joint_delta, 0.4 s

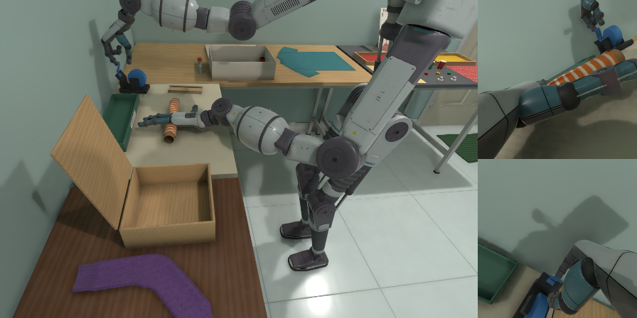R joints 60 22 -13 53 24 -72 0, 904 -416 919, -13 0 -99, 99 -6 -13, 19, tips 22 30 153, 23 83 154, 9 55 93. L joints 27 11 -50 87 -37 -49 71, 680 -80 733, 46 -7 -88, -89 0 -46, 119, tips 155 -9 50, 37 -177 119, 6 -190 125. Torso joints 552. Base. Camera 555 830 1384, -13 -76 -64, -99 12 6

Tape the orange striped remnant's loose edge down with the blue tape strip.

R483502505522494518515490t500506499i500497499m500500498 L499500500500498501502500t500500500i501500500m500500500
